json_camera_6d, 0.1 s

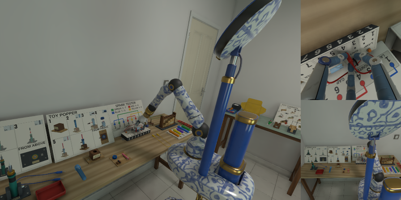R -124 255 1352, -57 78 26, -82 -56 -11, 19, tips 0 -18 147, 15 9 147, -15 9 147. Base. Camera 711, 13 -95 -29
{"arm": {"position": [-0.124, 0.255, 1.352], "rotation": [-0.062, 0.280, -0.958, -0.822, -0.559, -0.110], "gripper": 0.019, "thumb": [0.000, -0.018, 0.147], "index": [0.015, 0.009, 0.147], "middle": [-0.015, 0.009, 0.147]}, "base": [0.000, 0.000, 0.000]}

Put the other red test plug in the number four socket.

{"arm": {"position": [-0.123, 0.247, 1.351], "rotation": [-0.063, 0.278, -0.959, -0.910, -0.410, -0.059], "gripper": 0.016, "thumb": [0.000, -0.015, 0.146], "index": [0.014, 0.008, 0.147], "middle": [-0.015, 0.009, 0.146]}, "base": [0.000, 0.000, 0.000]}
